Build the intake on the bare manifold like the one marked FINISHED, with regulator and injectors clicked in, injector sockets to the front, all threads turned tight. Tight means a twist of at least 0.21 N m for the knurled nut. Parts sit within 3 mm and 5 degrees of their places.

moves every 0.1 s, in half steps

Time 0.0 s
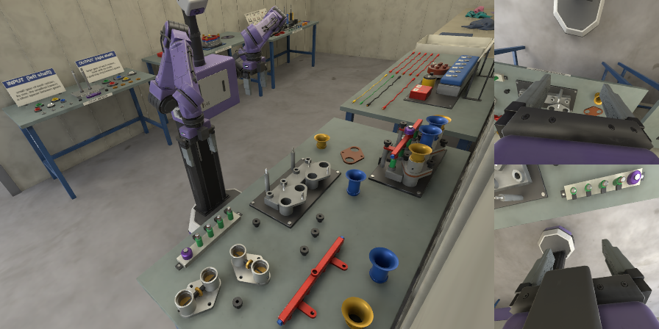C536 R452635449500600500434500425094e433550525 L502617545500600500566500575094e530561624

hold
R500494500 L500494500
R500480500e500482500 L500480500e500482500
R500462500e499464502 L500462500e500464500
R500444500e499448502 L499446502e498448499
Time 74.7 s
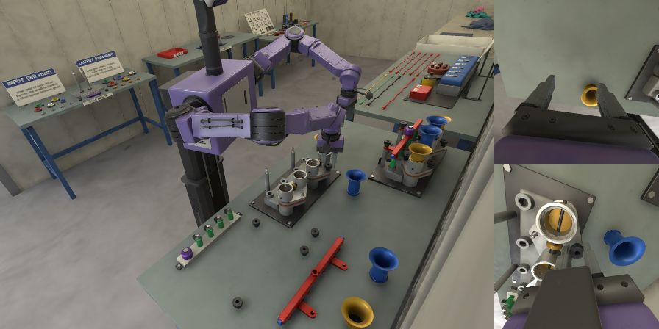C536 R567672470501600501598500479027e509589415 L602664542500600500434500425078e550582603

R498500499501646503500e503458524
R498500499501648503500
R498500499501648503500e501460528
R498500499501648503500
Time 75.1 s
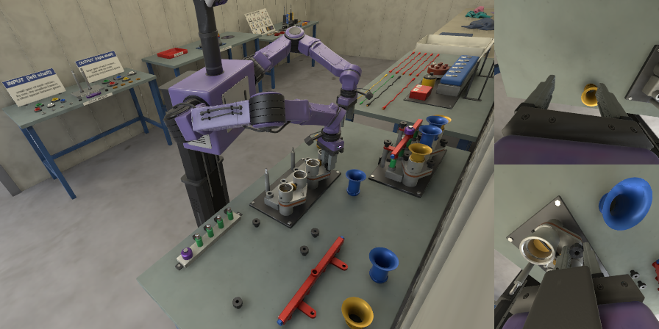C536 R567672470500600501535501406027e509581420 L602664542500600500434500425078e550582603

R498500499501648503500e500460534
R497500501499648502500
R497500501499646502500e499462540
R497500501499646502500
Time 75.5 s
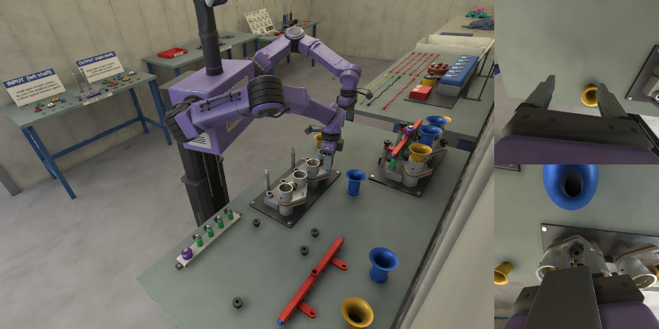C536 R567672470500600501449501414027e509574426 L602664542500600500434500425078e550581603

R497500501499646502500
R497500501499648502500e495466552
R500498500499618502500
R500498500499568502500
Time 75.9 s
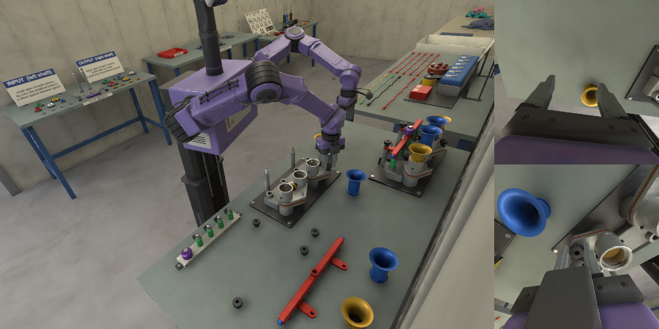C536 R567672470500600501402500482027e508568434 L602664542500600500434500425078e550582603

R500498500499526502500
hold
hold
hold
hold
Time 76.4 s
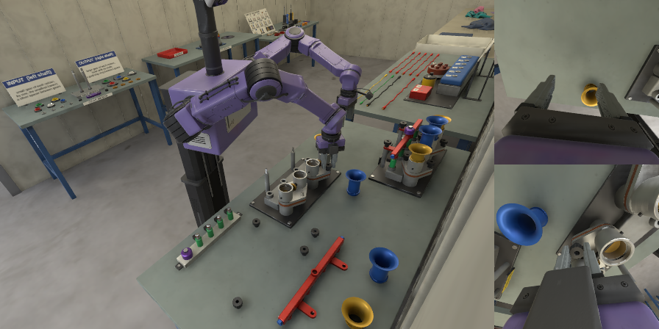C536 R567672470500600501400500493027e508568436 L602664542500600500434500425078e550582603

R500498500499498502510
R500498500499498502506
hold
R497500501500500500500
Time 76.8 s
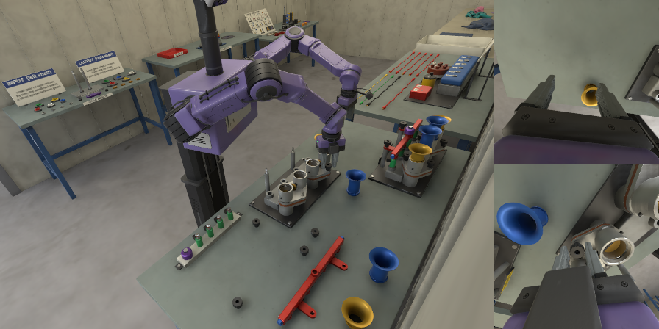C536 R567672470500600500400500493033e508568436 L602664542500600500434500425078e550582603

R498496499500498500500
R498482499500492500500
R498468499500476500500
R500472500500436500500
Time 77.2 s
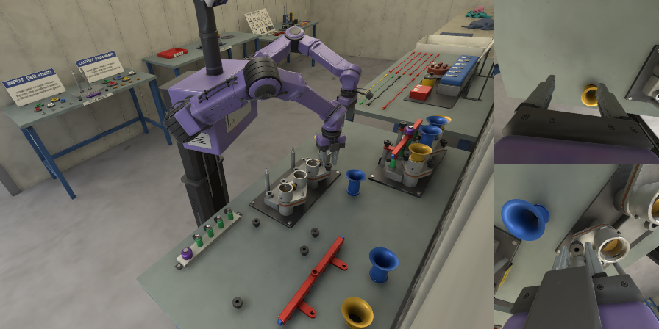C536 R567670470500600500401500488033e508566435 L602664542500600500434500425078e550582603

R500484500502394501500e501520455
R500498500502366501500e506536447
R501500498503358499500
R501502498501358498500e505542453
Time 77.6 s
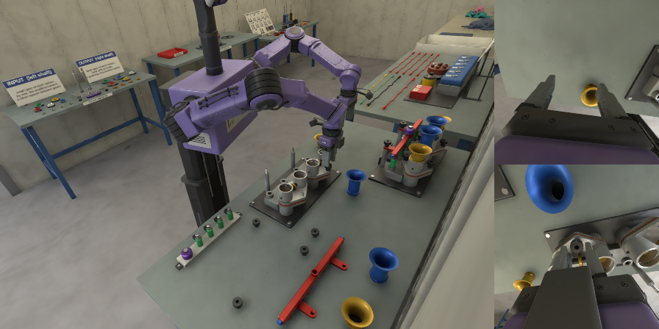C536 R567668470499600501440500420033e508571427 L602664542500600500434500425078e550581603

R500500500501358498500
R497500501501356498500e505546462
R500500500501356498500
R500500500501356498500e502548467
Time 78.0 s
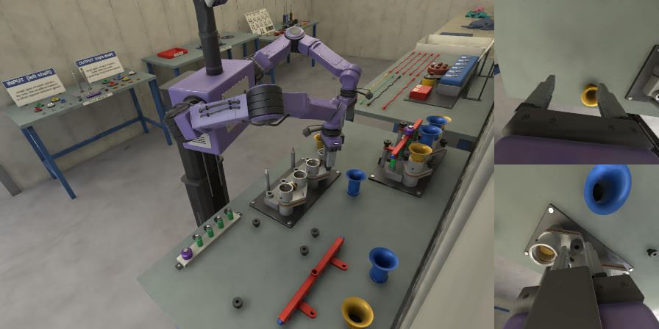C536 R567668471499600501523501403033e509578420 L602664542500600500434500425078e550582603

R500500500501358498500
R500500500501358498500e501546473
R498500499499356497500e503546479
R500500500499356497500
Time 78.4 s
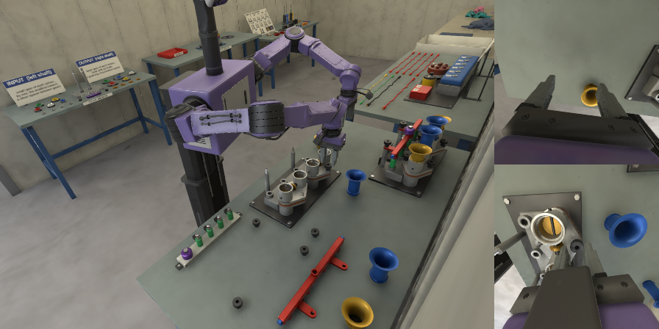C536 R567668470500600501589501454033e509586415 L602664542500600500434500425078e550582603

R498500499500356500500e499548481
R500500500500358500500
R500500500500358500500e499546488
R500500500501356498500
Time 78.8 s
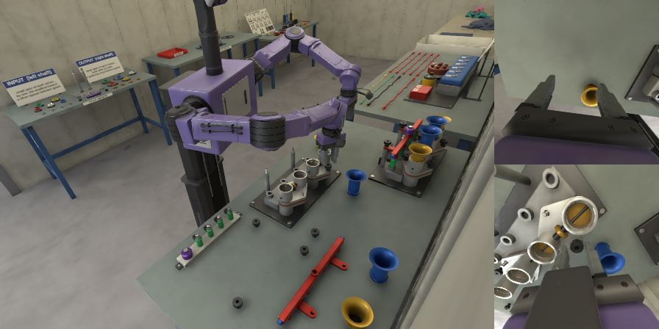C536 R567668471499600501593501538033e509594413 L602664542500600500434500425078e550581603

R500500500501356498500e497542489
R500500500501356498500
R500500500501356498500e497544494
R500500500501356498500
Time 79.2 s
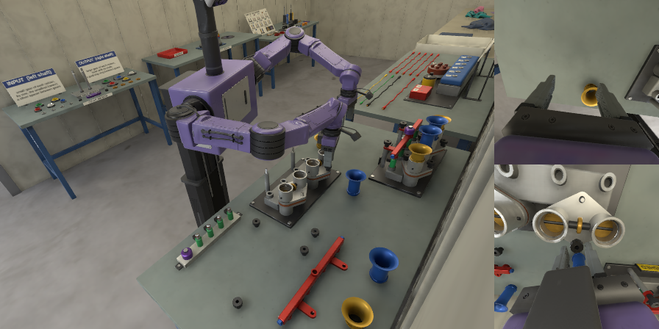C536 R567668470499600501531500595033e508600411 L602664542500600500434500425078e550582603

R498500499501356498500e496542495
R498500499501358498500
R500504500501366498500e496540500
R500522500500402500500
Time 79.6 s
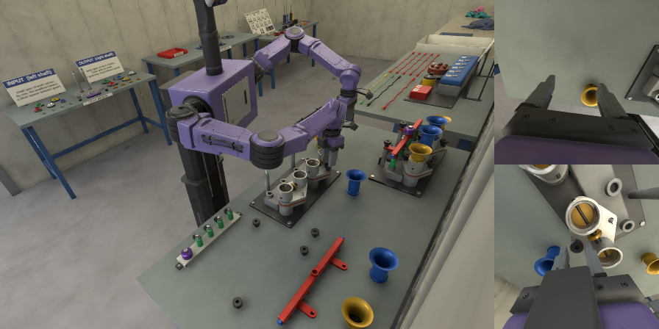C536 R567668470500600501450499587033e507607411 L602664542500600500434500425078e550581603

R500534500500440500500
R500530500
R500516500500492500467
hold
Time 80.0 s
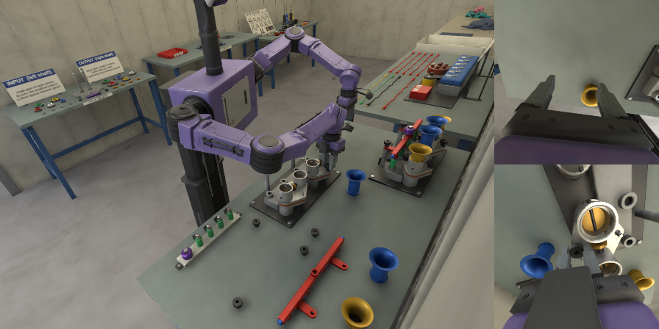C536 R567672470499600501436499576026e507612411 L602664542500600500434500425078e550581603

R498502499500512500500
R498502499500554500500e501492498
R498502499500602500500
R498502499499634502500e504472500
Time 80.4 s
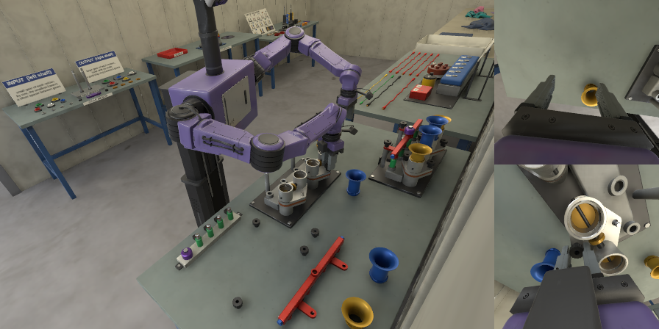C536 R567672470500600501467499595026e507610411 L602664542500600500434500425078e550582603

R498502499499646502500e504466500
R498500499499648502500e505468503
R498500499499648502500
R498500499499646502500e504464505
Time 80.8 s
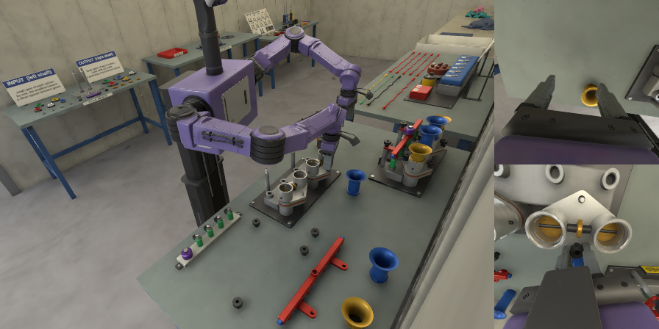C536 R567672470500600501543499590026e508604411 L602664542500600500434500425078e550581603

R498500499499646502500
R499500502499646502500e504462509
R499500502499648502500e505462512
R499500502499648502500
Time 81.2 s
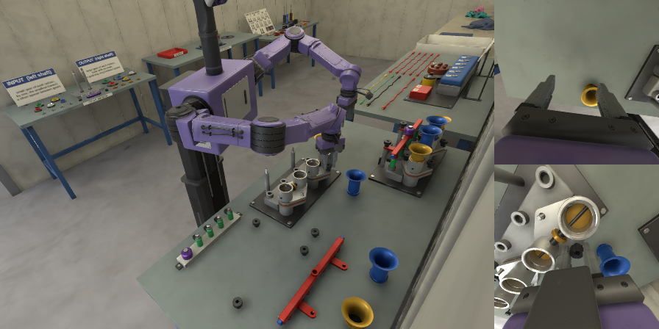C536 R567672471500600501599500513026e509597412 L602664542500600500434500425078e550581603

R500500500499648502500e504462514
R498500499499646502500
R498500499501646503500e504460518
R498500499501646503500
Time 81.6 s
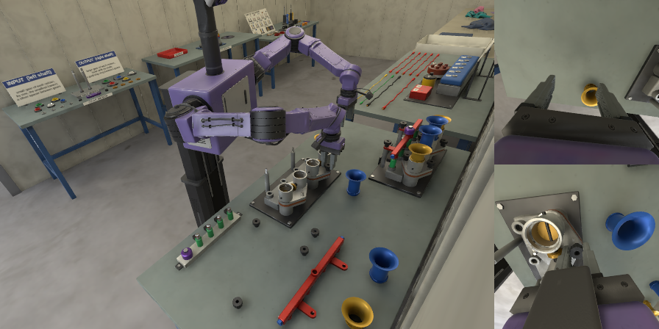C536 R567672471501600501580500440025e509590415 L602664542500600500434500425078e550581603

R498500499501648503500e503458524
R498500499500648504500
R498500499501648503500e503462529
R497500501501646503500
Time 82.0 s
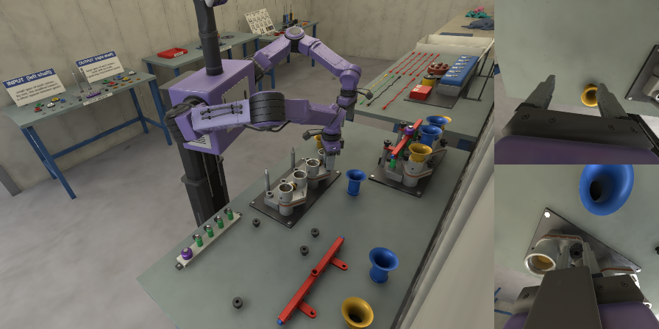C536 R567672470500600501493501400025e510582420 L602664542500600500434500425078e550582603

R497500501499646502500e499462531
R497500501501646503500
R497500501501646503500
R497500501499646502500e497460544
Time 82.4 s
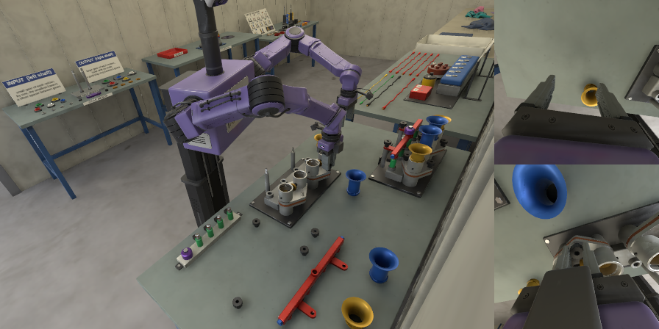C536 R567673470500600501419501442025e509575426 L602664542500600500434500425078e550582603

R497500501499636502500
R499498502499592502500
R499498502499546502500
hold
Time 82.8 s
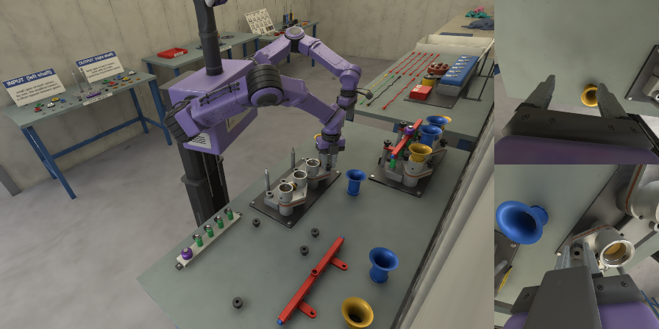C536 R567673470500600501401500490025e509570432 L602664542500600500434500425078e550581603

hold
hold
R499498502499500502510
R499498502499500502508
hold
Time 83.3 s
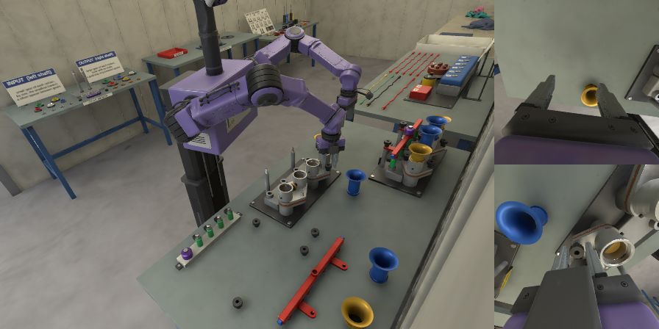C536 R567672471500600501400500491033e509570432 L602664542500600500434500425078e550581603

hold
R499496497500498500500
R499482497500490500500
R499468497500474500500
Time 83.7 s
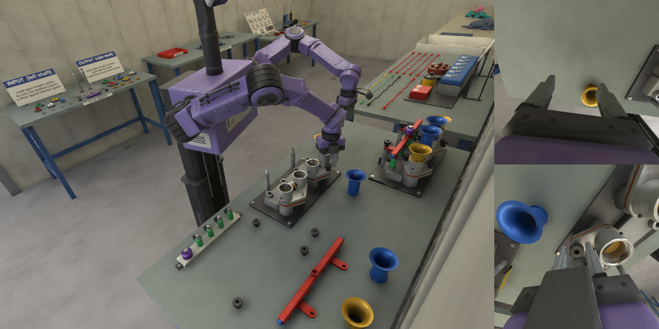C536 R567671470500600500401500489033e509570432 L602664542500600500434500425078e550581603

R500472500500434500500e496506470
R500484500501396498500e501524457
R500496500503370499500e505540453
R501500498501360498500
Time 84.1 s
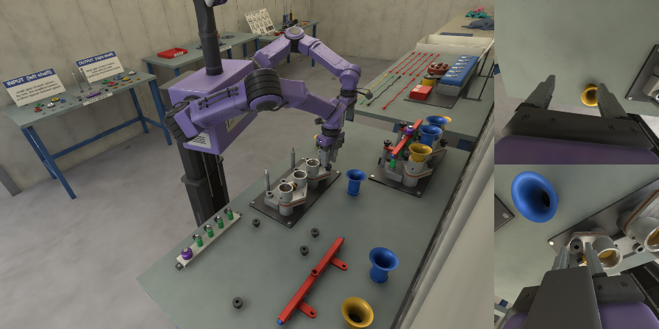C536 R567668471500600501419500441033e508572426 L602664543500600500434500425078e550581603

R500500500500358500500e503544461
R500500500500358500500
R500500500500358500500e503550465
R501500498501358498500
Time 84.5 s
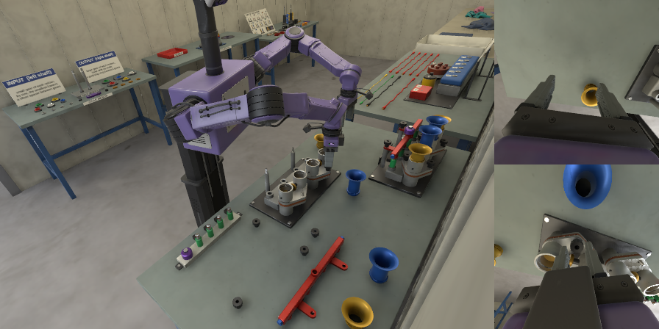C536 R567668470499600501492501400033e509580420 L602664542500600500434500425078e550582603

R498502499501358498500e500546470
R498500499501358498500
R499500502500358500500e500546479
R499500502500358500500
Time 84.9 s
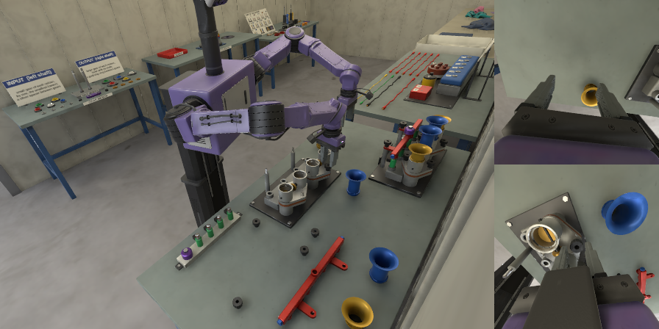C536 R567668470500600501570501429033e509587415 L602664542500600500434500425078e550582603

R500500500500358500500e500550484
R501500498501358498500
R500500500501358498500e498542487
R500500500501358498500
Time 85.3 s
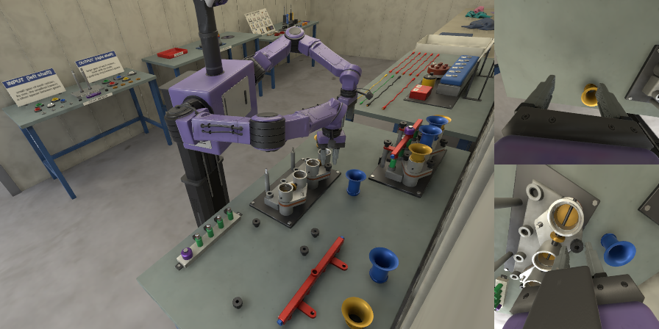C536 R567668470499600501600501506033e509595412 L602664542500600500434500425078e550582603

R498502499501358498500e498542492 Le499500502
R500500500501358498500
R500500500501358498500e495546493
R500500500501358498500
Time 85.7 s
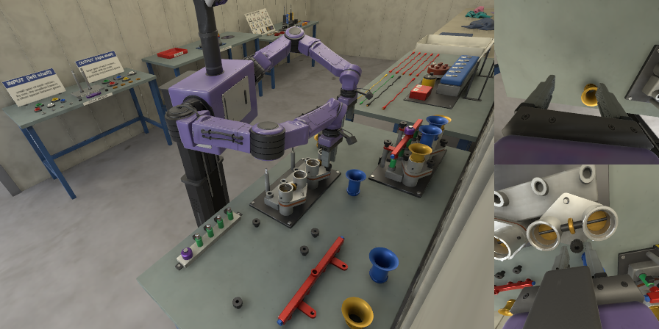C536 R567668470500600501560499580033e508602411 L602664542500600500434500425078e550582603

R498502499501358498500e496542498
R500500500499358497500
R500500500501358498500e498540504
R500504500501366498500
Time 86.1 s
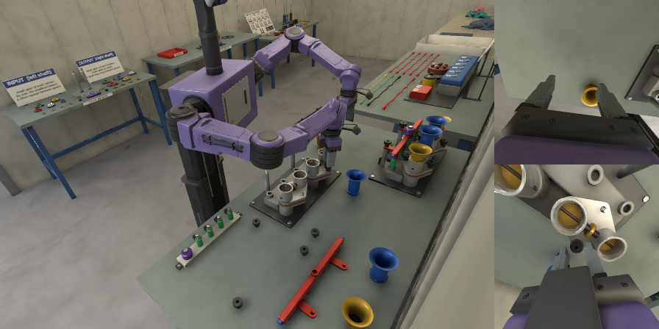C536 R567668470500600501479499598033e507608411 L602664542500600500434500425078e550582603

R500520500500402500500
R498534499500442500500
R498530499500476500500e499526506
R498516499500492500467
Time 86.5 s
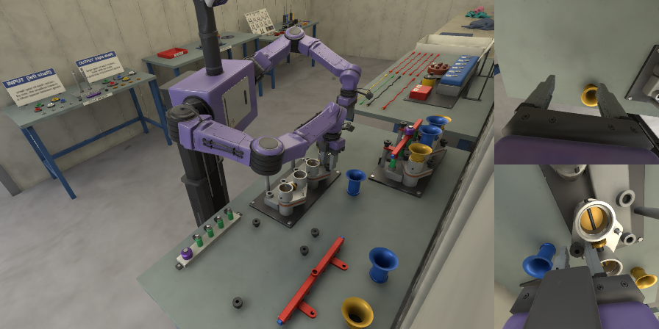C536 R567672470499600501438499579033e507613412 L602664542500600500434500425078e550582603

hold
R499502502500512500500
R500500500500550500500
R500500500500594500500e504478497
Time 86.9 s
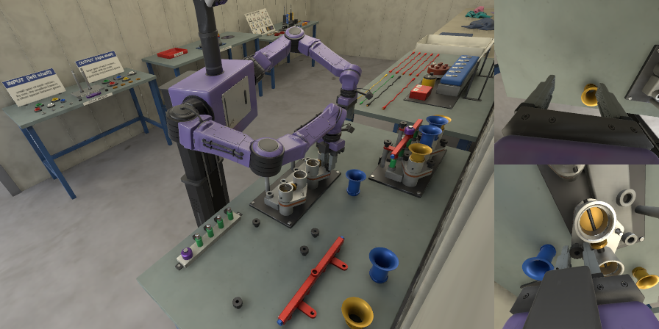C536 R567673470499600501444499583026e507614412 L602664542500600500434500425078e550582603

R500500500500624500500e505474498
R500500500499634502500
R500500500499634502500e504470500
R500500500499634502500
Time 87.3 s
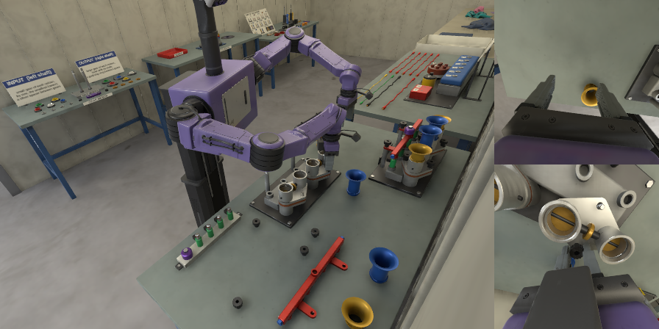C536 R567673470500600501517499599026e507609411 L602664542500600500434500425078e550582603

R500500500497634501500e504470502
R500500500497636501500
R500500500499636502500e504470505
R500500500499636502500
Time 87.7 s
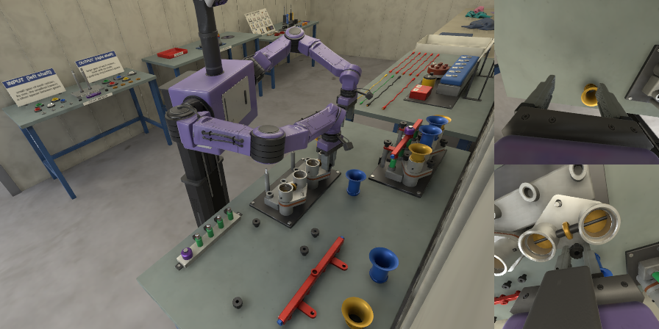C536 R567673471500600501583499555026e508603411 L602664542500600500434500425078e550582603

R500500500499634502500e504466509
R500500500499632502500e504468509
R498500499501620503500
R498500499501608503500
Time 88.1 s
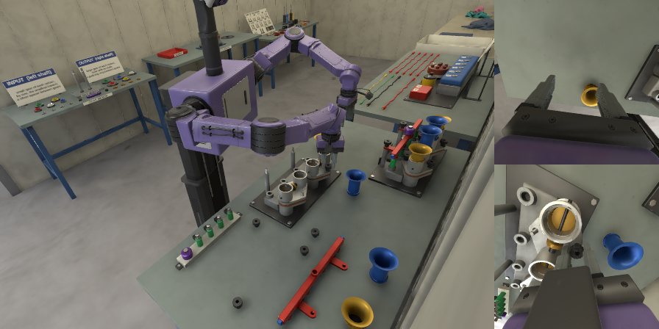C536 R567673471500600501598500479026e509597413 L602664542500600500434500425078e550582603

R498500499501598503500e502474508
R498500499499596502500
R498500499499594502500e503478511
R498500499501594503500
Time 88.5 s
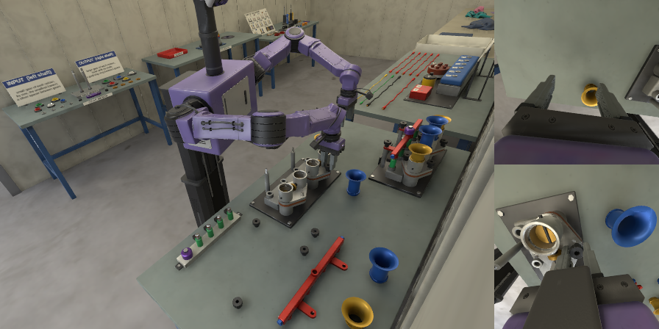C536 R567673471500600501570500429026e509592414 L602664542500600500434500425078e550582603

R498500499501594503500
R498500499501596503500e502476513
R498500499499596502500
R498500499500594500500
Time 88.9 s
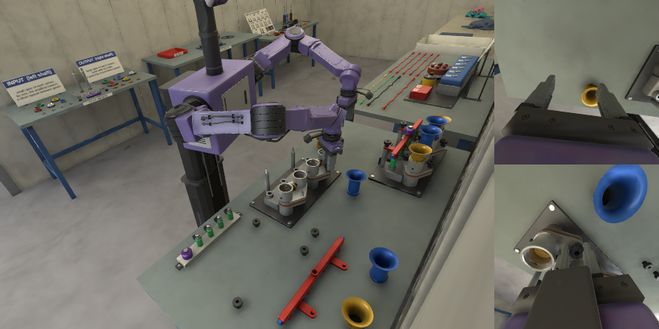C536 R567673470500600501527501404026e510588417 L602664543500600500434500425078e550582603

R498500499500594500500e502472517
R497500501500594500500
R497500501499596502500e499474515
R500500500500472500500
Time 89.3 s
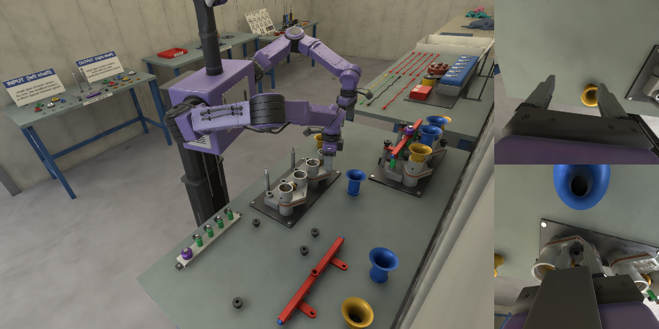C536 R566673470500600501465501406027e510582420 L602664542500600500434500425078e550582603

hold
hold
hold
hold
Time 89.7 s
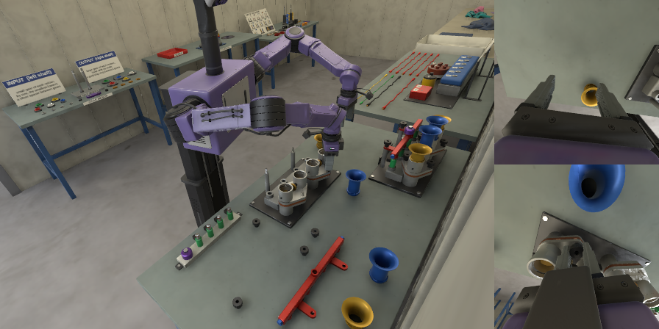C536 R567673470499600501491501400026e510584418 L602664542500600500434500425078e550582603

R500500500500514500500
R500500500500528500500
R500500500500530500500
hold
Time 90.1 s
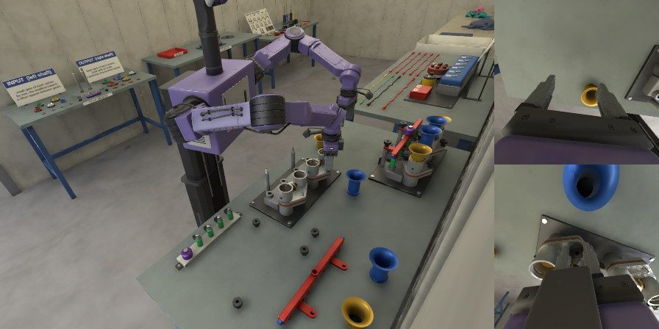C536 R567673470500600501481501402026e510583419 L602664542500600500434500425078e550582603

hold
hold
hold
R500500500500504500510
R500500500500502500507
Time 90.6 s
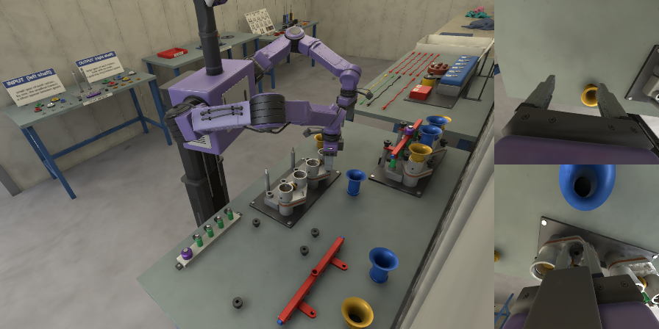C536 R567673470500600501478500402034e510583419 L602664542500600500434500425078e550582603

hold
hold
R500490500
R500472500
R501460489500492500500e490486485
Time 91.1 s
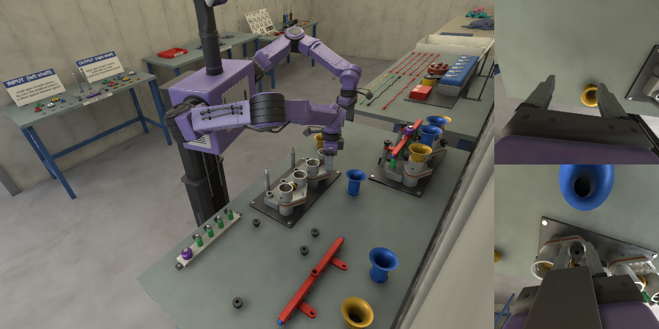C536 R567671470500600501478500403033e510582419 L602664542500600500434500425078e550582603

R506458472500476500500e486494472
R511468442501450498500e482508454
R515482413501422498500e475524437
R513498389500400500500e468536426
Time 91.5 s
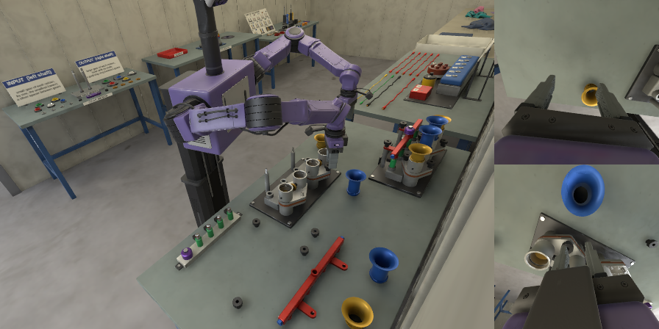C536 R568665463500600501503501400033e506582412 L602664543500600500434500425078e550582603

R505510378500386500500e463548421
R494518376498382499511e456548422
R482524381498380499500e450544425
R470528388498380499500e443542428
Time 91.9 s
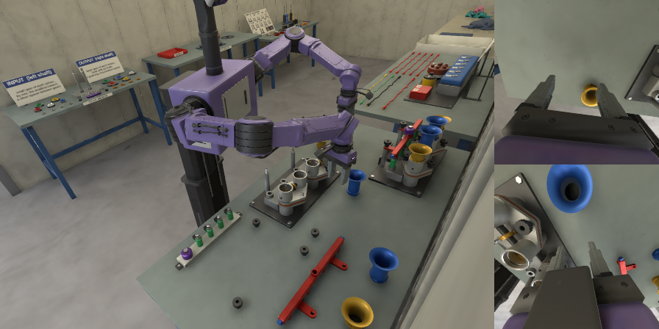C536 R569667444500600501559501419044e499590399 L602664542500600500434500425078e550582603

R461530392498378499500e434546428
R447534396498378499500e428542431
R436538399498378499500e420540434
R424544404498380499500e411540438 Le499506502
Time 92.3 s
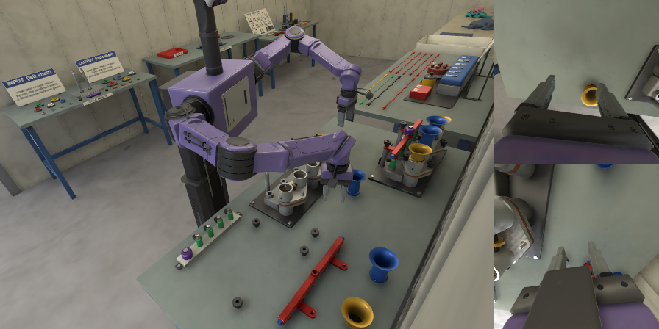C536 R560673423500600500599500488044e487598386 L602665542500600500434500425078e550582603

R414544410500380500500e402540442
R416546425500394500500e411532454
R427548442500414500500e424528468 Le501498498
R449538463498444499500e447522480
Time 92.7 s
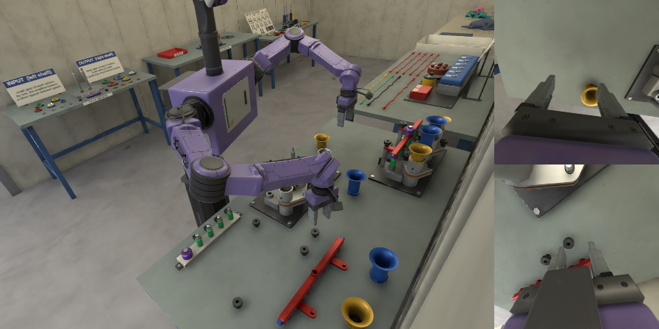C536 R545681409501600501586499551044e471604378 L602664542500600500434500425078e550582603

hold
R491508495499490502500
hold
hold
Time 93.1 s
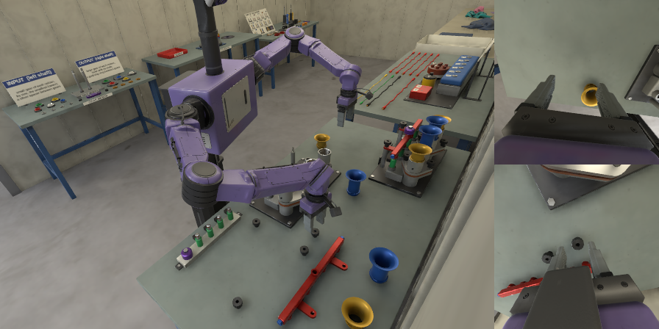C536 R542684407500600500579500561044e467606377 L602664542500600500434500425078e550582603

hold
R504514497500498500500
R506530497
R506542497
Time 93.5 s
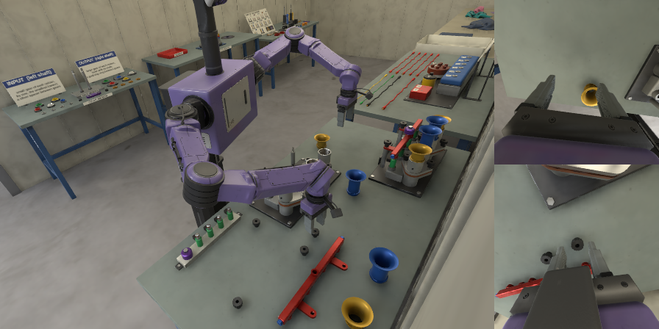C536 R543686407500600500578500562044e468606377 L602664542500600500434500425078e550582603

R504542500
R503532499
R500520500
hold
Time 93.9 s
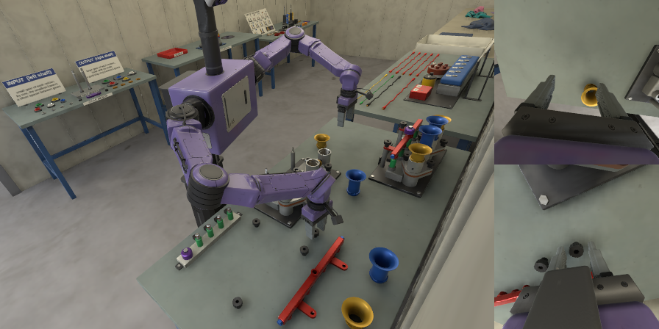C536 R543692406500600500578500562044e470609378 L602664542500600500434500425078e550582603

hold
R500500500
R500500500500500500460
R500500500500500500460
